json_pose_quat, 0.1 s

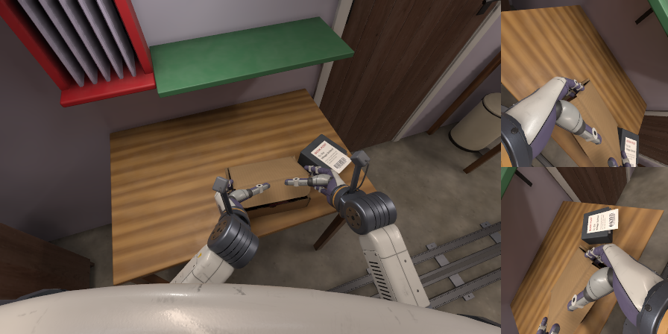R 464 -110 170, 37 82 -43, 66 -56 -50, 96, tips 15 -12 123, 21 105 124, 4 107 125, -13 104 122, -28 104 102. L 426 31 171, 75 -51 -42, -28 -82 50, 96, tips 15 12 123, 21 -104 124, 4 -108 125, -13 -104 122, -28 -104 102. Base. Head 3 57. Camera 119 4 731, 55 3 -84, 6 -100 0
{"right": {"position": [0.464, -0.110, 0.170], "rotation": [0.407, -0.811, -0.234, -0.349], "gripper": 0.096, "thumb": [0.015, -0.012, 0.123], "index": [0.021, 0.105, 0.124], "middle": [0.004, 0.107, 0.125], "ring": [-0.013, 0.104, 0.122], "little": [-0.028, 0.104, 0.102]}, "left": {"position": [0.426, 0.031, 0.171], "rotation": [0.299, 0.844, -0.007, 0.446], "gripper": 0.096, "thumb": [0.015, 0.012, 0.123], "index": [0.021, -0.104, 0.124], "middle": [0.004, -0.108, 0.125], "ring": [-0.013, -0.104, 0.122], "little": [-0.028, -0.104, 0.102]}, "base": [0.000, 0.000, 0.000], "head": [0.055, 0.993]}

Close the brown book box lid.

{"right": {"position": [0.452, -0.110, 0.147], "rotation": [0.417, -0.823, -0.226, -0.313], "gripper": 0.088, "middle": [0.002, 0.098, 0.128], "ring": [-0.013, 0.103, 0.122], "little": [-0.028, 0.105, 0.103]}, "left": {"position": [0.415, 0.026, 0.148], "rotation": [0.314, 0.854, 0.006, 0.415], "gripper": 0.089, "index": [0.021, -0.106, 0.124], "middle": [0.003, -0.097, 0.127], "ring": [-0.012, -0.101, 0.123], "little": [-0.028, -0.105, 0.102]}}
